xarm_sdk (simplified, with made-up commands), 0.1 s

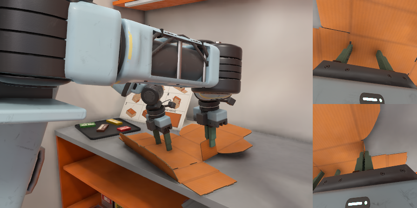R 641 -100 62, 10 -3 -99, -18 -98 1, 3. L 603 90 17, 22 -6 -97, -25 -97 0, 71. Base. Camera -49 -559 361, 67 71 -20, 73 -69 -1
right.set_servo_cartesian([640.7, -99.7, 62.4, 179.6, -5.8, -10.4])
right.set_gripper_position(25)
left.set_servo_cartesian([602.9, 90.3, 16.6, 180.0, -12.9, -14.3])
left.set_gripper_position(546)
base.move(0.0, 0.0, 0.0)

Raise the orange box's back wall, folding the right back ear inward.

right.set_servo_cartesian([614.2, -93.3, 68.2, 179.8, -1.5, -9.9])
right.set_gripper_position(32)
left.set_servo_cartesian([602.0, 91.9, 3.2, 179.8, -12.6, -14.0])
left.set_gripper_position(548)
base.move(-0.1, 0.0, 0.0)
